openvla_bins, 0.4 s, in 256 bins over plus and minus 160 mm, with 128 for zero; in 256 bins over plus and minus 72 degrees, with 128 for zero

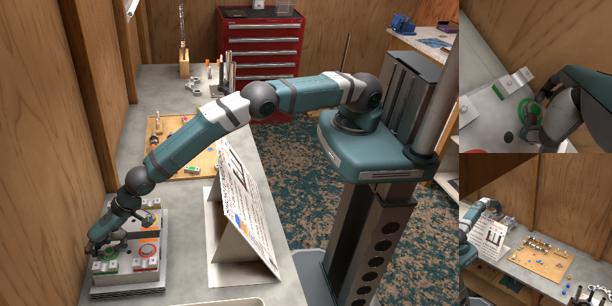R -324 270 921, -2 82 58, -92 21 -33, 13, tips 17 28 106, 18 66 108, 6 45 63. Base. Camera 846, 2 -81 -58

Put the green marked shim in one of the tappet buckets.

128 129 128 128 128 128 53 127 123 128 127 134 128 128 128 128 128 128 128
